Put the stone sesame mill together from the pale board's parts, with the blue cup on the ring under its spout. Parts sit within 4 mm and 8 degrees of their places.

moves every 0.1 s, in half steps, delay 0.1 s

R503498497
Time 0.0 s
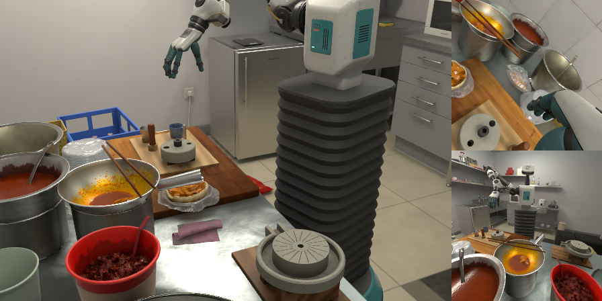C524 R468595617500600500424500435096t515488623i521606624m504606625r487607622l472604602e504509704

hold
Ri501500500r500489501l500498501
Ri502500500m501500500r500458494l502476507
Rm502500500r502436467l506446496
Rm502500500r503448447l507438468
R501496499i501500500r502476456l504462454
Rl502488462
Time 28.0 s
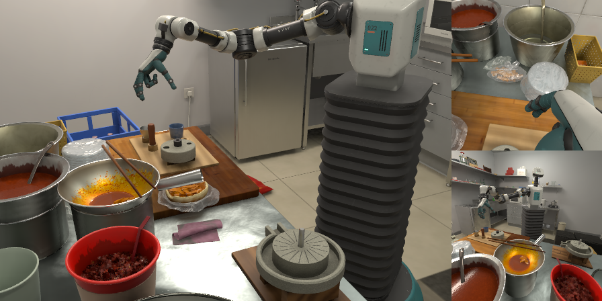C524 R444612606529586457404526488094t515492624i523602625m507601625r490540566l479539559e519585679

R526554495500538500500
R524556499500540500500
R525556503500540500500
R527556507500538500500
R528556512499538499500
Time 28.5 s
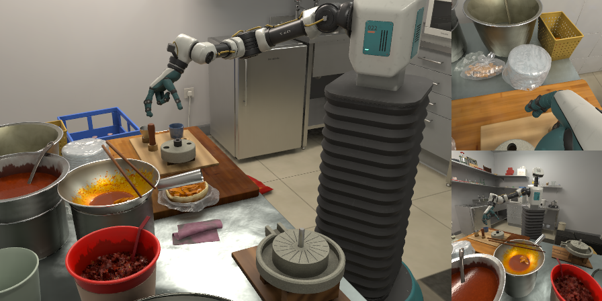C524 R449626605514586450405526517094t515492624i523602625m507601625r490540566l479539559e522588684

R528556517499538499500
R527554522500538500500
R522544520500530500500
R517532514500522500500
R510516507500512500500
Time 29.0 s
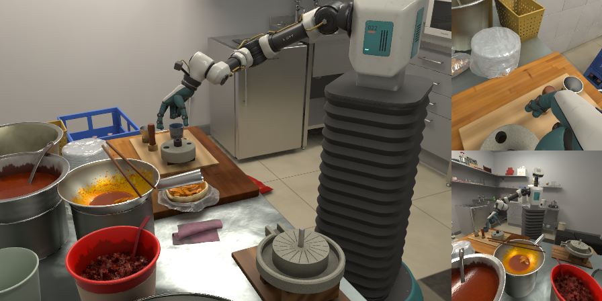C524 R455640610497585448416526547094t515492624i523602625m507601625r490540566l479539559e529597687

hold
hold
hold
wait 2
R500496497
hold
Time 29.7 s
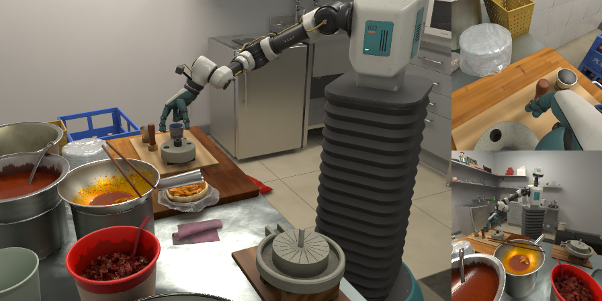C524 R455642610496585448418526550094t515492624i523602625m507601625r490540566l479539559e529598687

hold
hold
R499522493t500504501i500498500m500498500
R496546487t500507502i500497501m500496501r500500498l500500498
R495552483t500503501i500499501m500498501r499500500l501500500
R495538486t500499499i500499500r500500501l500500501
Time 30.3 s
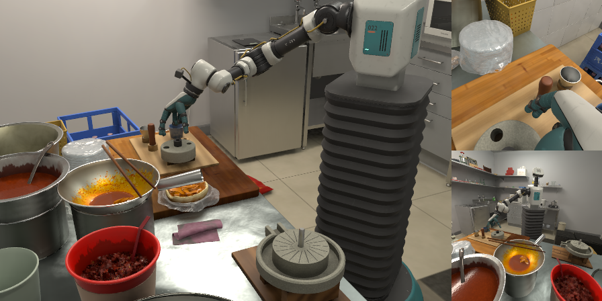C524 R454648609496585448418527550088t515497625i523600626m507599626r490540565l478539558e533609680

R496530487t500497499i501501499m500501500
R497526489
R497514491i500500499
Ri500499500
hold
